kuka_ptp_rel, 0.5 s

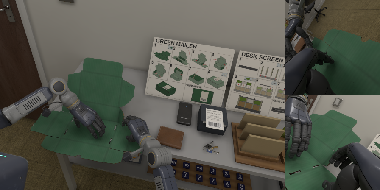R joints 77 53 -79 108 79 -37 -13, 539 -190 796, 45 43 -78, 72 35 60, 42, tips 15 18 124, 21 76 126, 4 75 125, -12 75 122, -28 78 109. L joints 14 82 -70 60 106 -84 -74, 529 -23 774, 12 -7 -99, 43 90 -2, 92, tips 19 8 123, 21 -92 128, 4 -106 125, -13 -106 122, -28 -104 102. Torso joints 341. Base. Camera -58 -279 1568, 73 4 -68, 12 -99 6

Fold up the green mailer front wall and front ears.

R: PTP_REL {A1 11.58, A2 -8.24, A3 -10.99, A4 13.93, A5 5.05, A6 -1.65, A7 -12.76}
R: GRIP(41.8)
R: SET_middle({middle_x 0.0, middle_y 0.9, middle_z -0.3})
L: PTP_REL {A1 2.57, A2 0.45, A3 -1.74, A4 3.53, A5 -6.16, A6 9.96, A7 19.38}
L: GRIP(96.0)
L: SET_thumb({thumb_x -2.7, thumb_y 4.3, thumb_z 0.2})
L: SET_index({index_x 0.0, index_y -13.7, index_z -2.7})
